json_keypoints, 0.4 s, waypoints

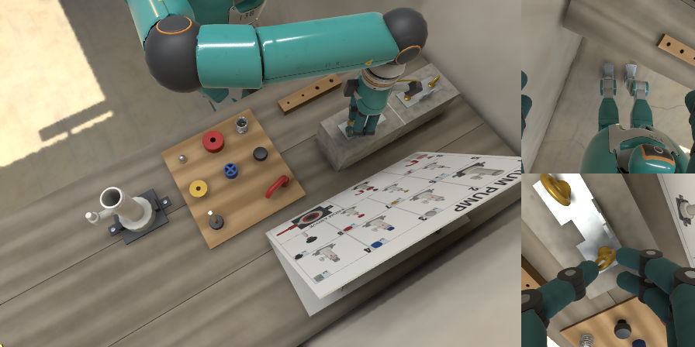R 546 -186 984, 0 0 -100, 63 -78 0, 14, tips 0 -17 146, 12 14 147, -12 14 146. L 424 117 1176, 0 0 -100, 0 -100 0, 126, tips 0 75 145, 12 -74 147, -12 -74 147. Camera 601 -567 1568, -23 28 -93, 80 60 -1
{"right": {"points": [546.4, -185.9, 1104.0, 535.4, -172.4, 984.1, 556.7, -198.9, 983.9], "thumb": [0.0, -16.6, 145.9], "index": [11.5, 14.4, 146.5], "middle": [-11.5, 14.5, 146.1]}, "left": {"points": [423.8, 117.3, 1296.3, 423.8, 44.3, 1176.3, 423.8, 190.4, 1176.3], "thumb": [0.0, 75.1, 145.4], "index": [11.5, -74.1, 146.5], "middle": [-11.5, -74.1, 146.5]}}

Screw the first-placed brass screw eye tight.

{"right": {"points": [546.8, -188.7, 1103.9, 530.2, -186.5, 984.0, 562.7, -190.9, 983.9], "thumb": [0.0, -16.0, 145.9], "index": [11.5, 14.7, 146.5], "middle": [-11.5, 14.3, 145.9]}, "left": {"points": [423.9, 117.0, 1296.2, 423.8, 43.9, 1176.2, 423.8, 190.0, 1176.2]}}
